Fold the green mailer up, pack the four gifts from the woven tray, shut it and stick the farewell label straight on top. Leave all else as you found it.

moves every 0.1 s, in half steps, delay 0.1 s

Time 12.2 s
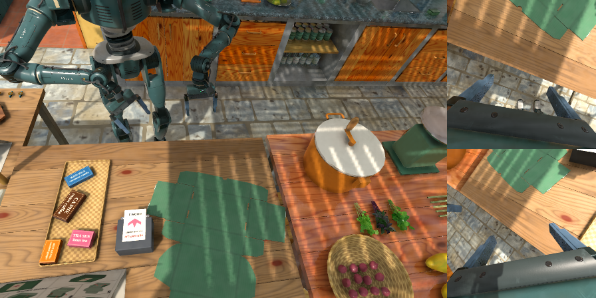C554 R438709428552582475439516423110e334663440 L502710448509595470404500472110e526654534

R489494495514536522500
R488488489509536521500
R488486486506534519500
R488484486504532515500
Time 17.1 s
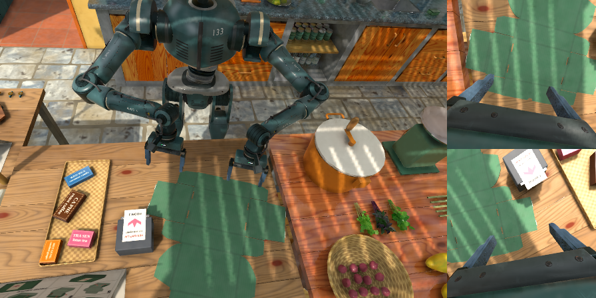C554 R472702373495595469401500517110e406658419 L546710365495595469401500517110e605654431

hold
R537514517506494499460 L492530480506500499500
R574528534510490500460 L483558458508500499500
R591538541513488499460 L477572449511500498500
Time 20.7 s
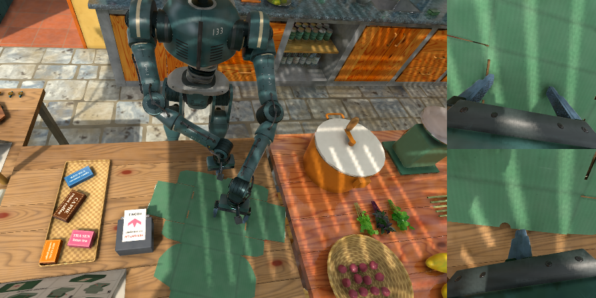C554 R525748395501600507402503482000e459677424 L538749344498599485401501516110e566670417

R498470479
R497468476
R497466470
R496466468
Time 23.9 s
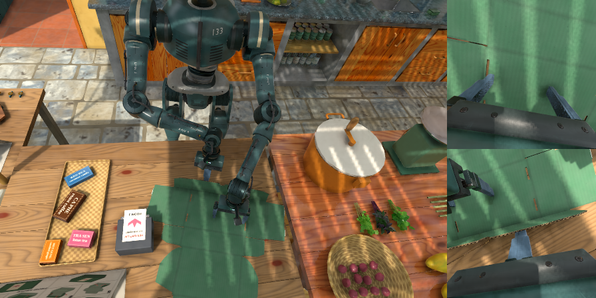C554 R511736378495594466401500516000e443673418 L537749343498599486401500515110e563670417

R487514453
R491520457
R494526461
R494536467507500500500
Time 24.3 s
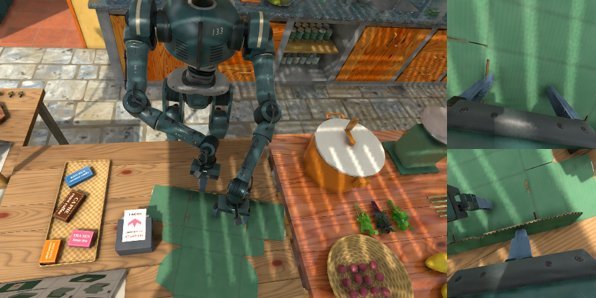C554 R508738369495594466401500516000e444672418 L537749343498599486401500515110e563670417

R496542475516500499500
R497542488520500497500
R497546493520500497500
R497550498518500498500
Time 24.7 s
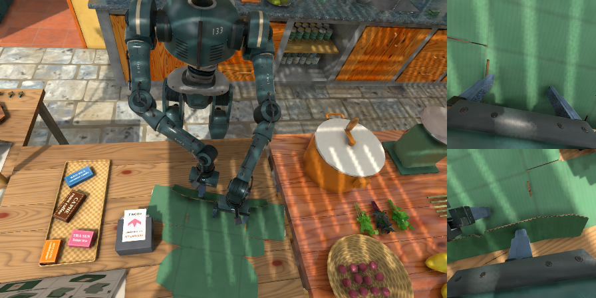C554 R508742365496597475401501516000e448672418 L537749343498599485401500516110e563670417

R497552500516500499500
R498550503
R498542506
R499512519508500503500e490500500
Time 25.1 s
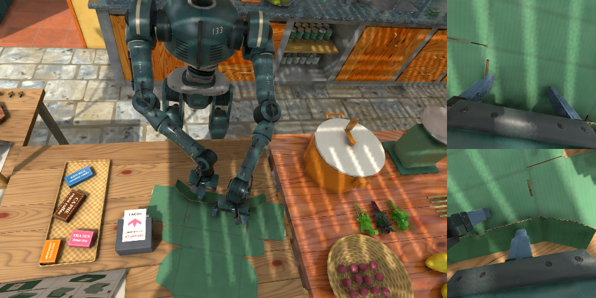C554 R507743364497598479401500517000e452672419 L537749343498599485401500516110e563670417

R499482536508502506500e477490491
R501464550505502506500e470488491
R503464561503502507500e470494493
R500484569501500508500e476504500 L504522505
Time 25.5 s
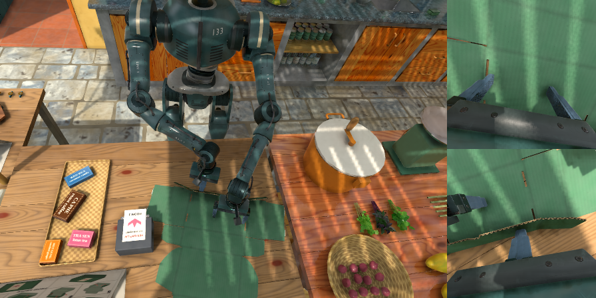C554 R508738372493598482402496517000e448671417 L537749343498599486401500516110e563670417

R495504573501500508500e479514505
R483526572501502508500e475522511
R471544565501502508500e472528515
R461552548501502508500e470526515
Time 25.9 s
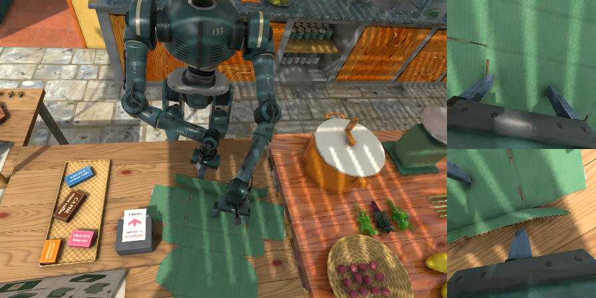C554 R505740387487597481402490518000e442673418 L537749343498599486401500516110e563670417

R451546527500502507500e465520512
R444530499e457508506
R442512478502500501500e453496501
R447502457
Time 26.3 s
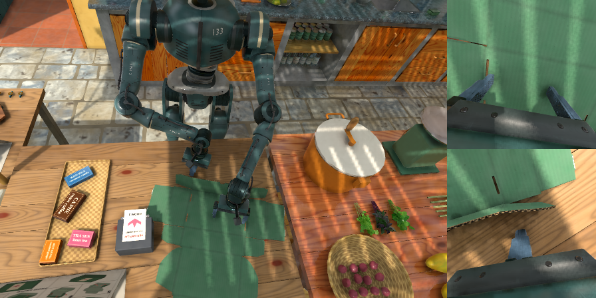C554 R494748391483597481403487520000e434677420 L537749343498599486401500516110e563670417

R456502444
R470502442
R482502450
R492500470
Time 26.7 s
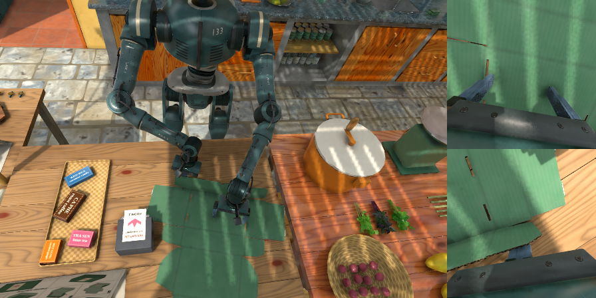C554 R486748381483597482403487519000e429675420 L537749343498599486401500516110e563670417

hold
R501502496
hold
L504520505
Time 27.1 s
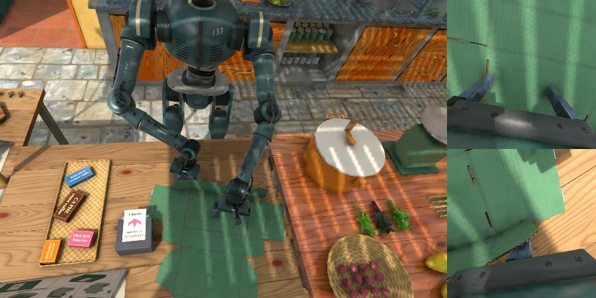C554 R485748379483597482403487519000e429674419 L537749343498599486401500516110e563670417

L503508512
L504498525e545496505
L499496556507498500500
L493494581513496499500
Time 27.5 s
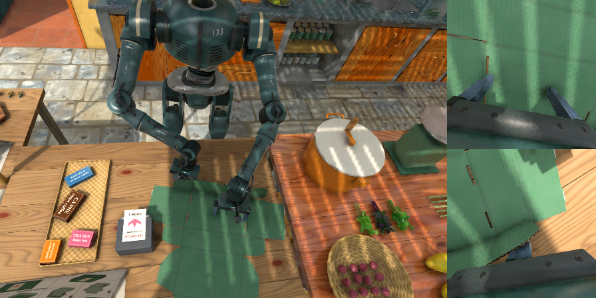C554 R485748378483597482403486519000e429675419 L538749346498599487401501516110e568670417

L490498593514494498500
R499500502 L490500589514494498500
R495502511500498500500 L492500570510494500500
R490502520500496500500 L489500549504494501500
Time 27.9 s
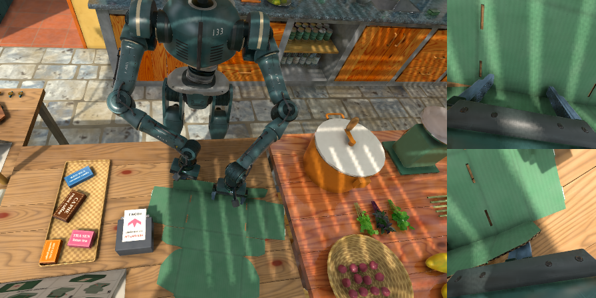C554 R485748379483597482403487519000e429674419 L535749365500600495401500512110e580671422

R486502530500494500500 L487500542503494500500
R483502534500494500500 L488502548503494500500
R480502538500494500500 L486502551500494500500e521502512
R480500538500492500500 L484500553500494500500e519500511
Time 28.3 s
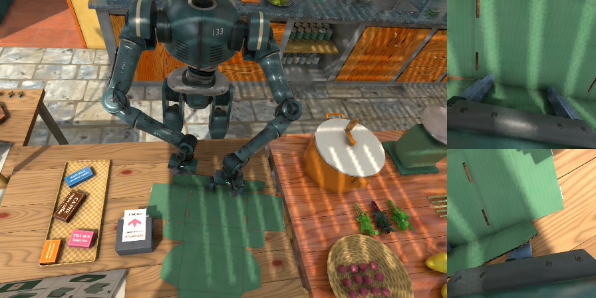C554 R482748385484597481402487515000e424675421 L533749374500600496400500507110e585672425

R483500537502492501500 L483500552500494500500
R484502536502494501500e475496504 L487502550503492500500
R485502531500494500500 L487502542503494500500
R487500525 L488500533500496500500
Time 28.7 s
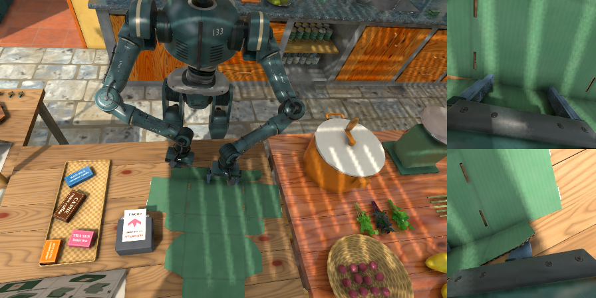C554 R478748393485597480401486510000e417675423 L529749385500600496400500502110e589673428

R494500515 L493500520500498500500
L500500503500500500500
L509494467494500501500
L513488433490500500500
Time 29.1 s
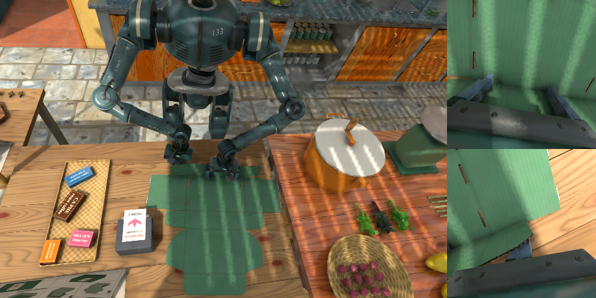C554 R477748396485597480401487509000e415675423 L529748388500600496400500501110e590673429

L515484420487500501500
L515486420486500500500e486484482
L511498429
L504514444
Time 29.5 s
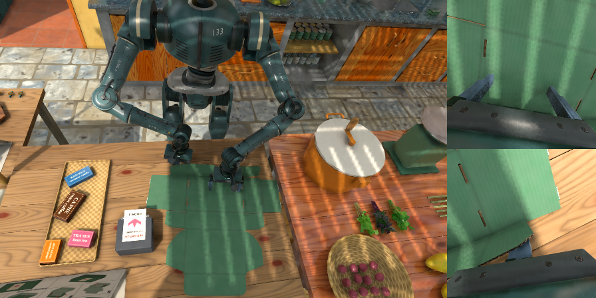C554 R477748395485597480401486509000e415675423 L532746371500599487400500500110e588671426

L499524470
L500524490
L503522500
L502520501
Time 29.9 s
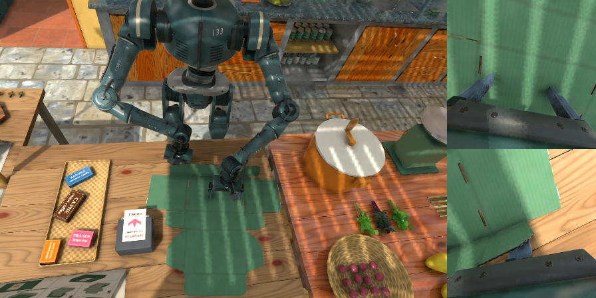C554 R477748396485597480401486509000e415675423 L532749366500599487400500500110e582672424

L502522501
R500502497 L502522501500500500500
hold
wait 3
R499502494
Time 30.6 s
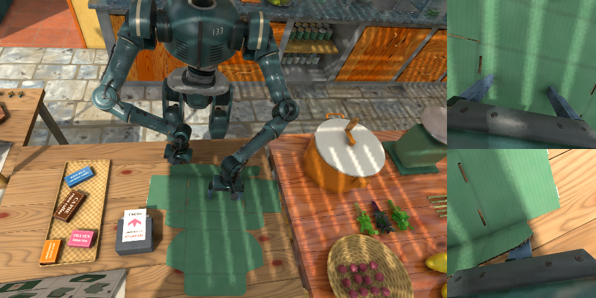C554 R477748396485597480401487509000e415675423 L532749366500599486400500500110e582672424

hold
hold
hold
L504508501
L508498499
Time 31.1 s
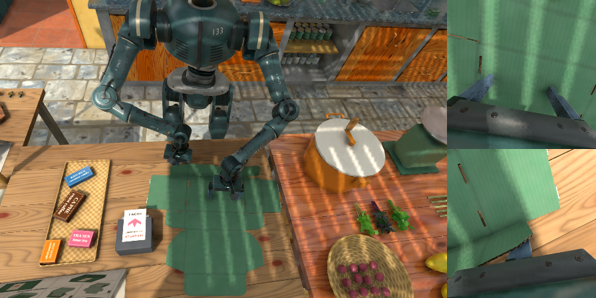C554 R477748395485597480401487509000e415675423 L532749366500599486400500500110e582672424

L518496496
R501500498500498500500 L523500495
R505500493500490500500 L515512496499498502500
R506500485500486500500 L506522499500496500500
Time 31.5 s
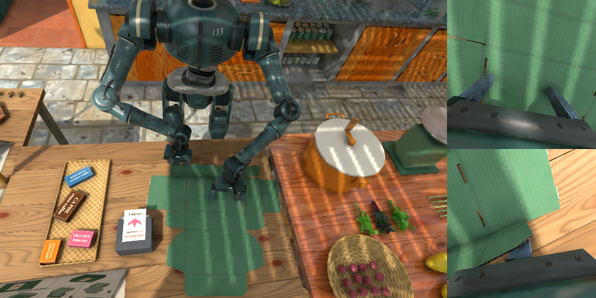C554 R477748395485597480401486508000e415675423 L535749365500599486400500500110e584672425

R504500471500490500500 L502522501
R503502458 L502522501
R509502450
R517502448501500498500 L502522501500498500500
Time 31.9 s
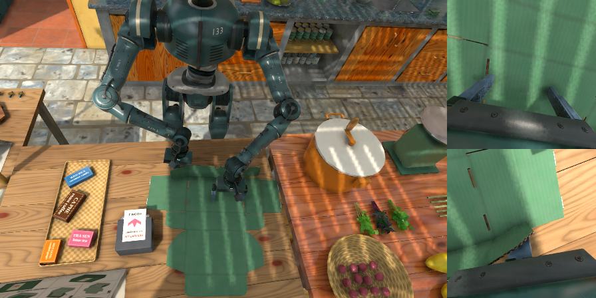C554 R478748390487597479401487501000e416674422 L536749365500599486400500499110e584672425

R533502447501498491500
R549500449501496481500
R560500464509494474500e527498493
R566502481516496474500
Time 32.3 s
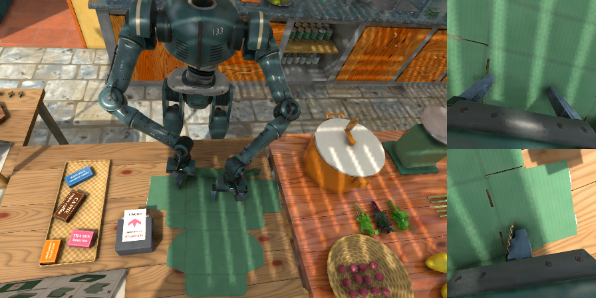C554 R484748379493598479400493500000e422674420 L536749365500599486400500499110e584672425

R562502495519498477500
R559502508521498481500
R552502517520498490500
R543502526515498496500
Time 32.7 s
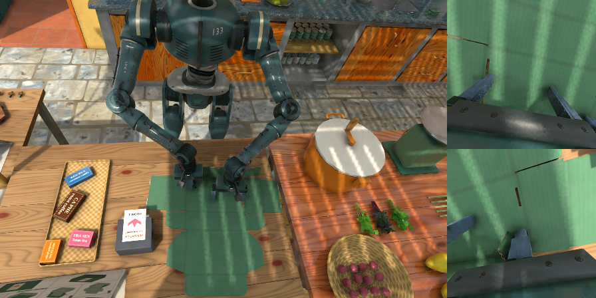C554 R497748378511599492401510498000e429675420 L536749365500599486400500499110e584672425

R533502529510500500500
R525502527
R517502527
R507502517498500499500
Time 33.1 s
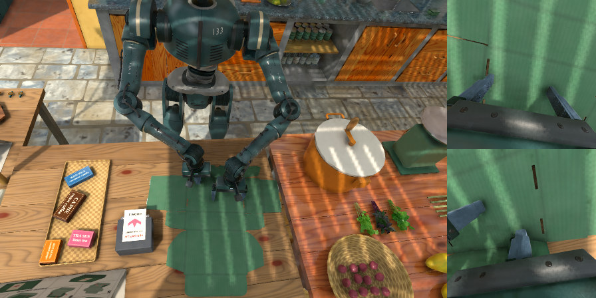C554 R505748384512599500401512498000e435676420 L536749365500599486400500499110e584672425

R480502480496500499500
R454502445492500501500
R444502448487500508500e470484493
R448502473483502513500e467486494
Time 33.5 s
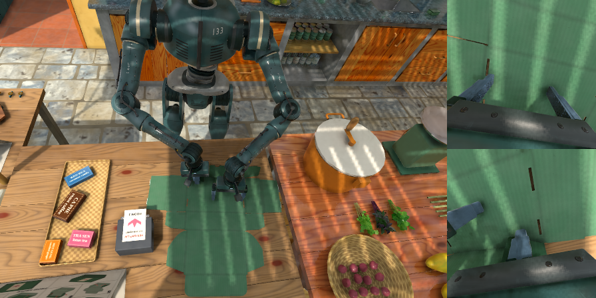C554 R501748381512599496401512498000e432676420 L536749365500599486400500499110e584672425

R454502489482502514500e470490498
R449500488484502516500
R438490473486502510500
R431480455488500503500
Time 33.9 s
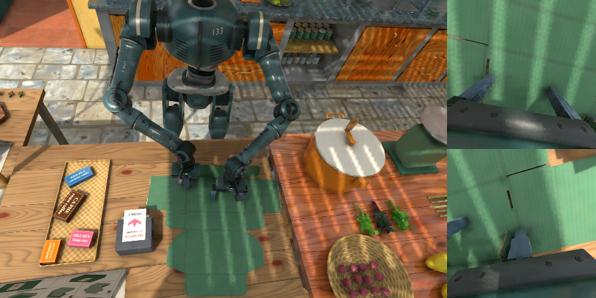C554 R490748377502599484400502498000e425673419 L536749365500599486400500499110e584672425

R434476438489500502500
R448478426490500500500
R460480415488500499500
R470480407488500499500e509478487
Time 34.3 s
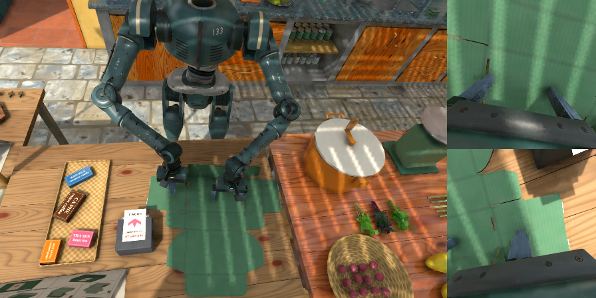C554 R477743365500597475400500498000e417670420 L536749365500599486400500499110e584672425

R476482406487500501500
R478482410487500501500
R485490445
R495498479
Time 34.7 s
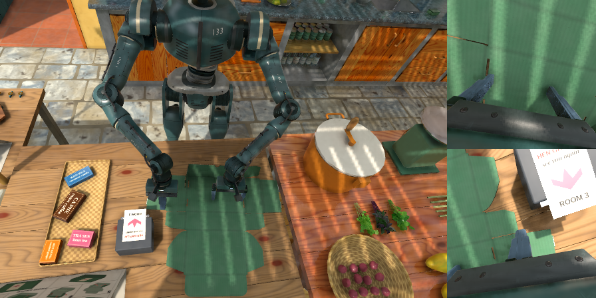C554 R471738346501594466400500498000e421666417 L536749365500599486400500499110e584672425

R502502497
hold
hold
hold
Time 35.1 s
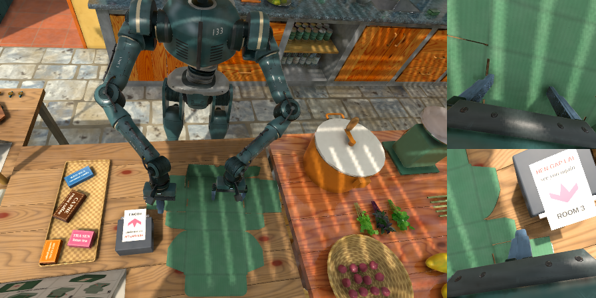C554 R470738344501594465400500498000e422666417 L536749365500599486400500499110e584672425

R501504498
R501506498
hold
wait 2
R499540494
